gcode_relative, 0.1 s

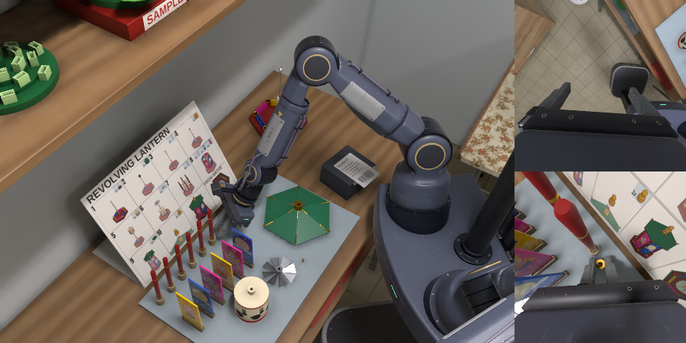R 559 -226 45, 49 11 -87, 22 -98 0, 16. L 373 428 374, 0 0 -100, 0 -100 0, 110. Base. Camera 603 616 1257, -11 -64 -76, -99 15 1

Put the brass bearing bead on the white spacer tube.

T1 G91 G1 X-10.5 Y-16.3 Z10.9 A0.0 B0.0 C0.0 S0.2
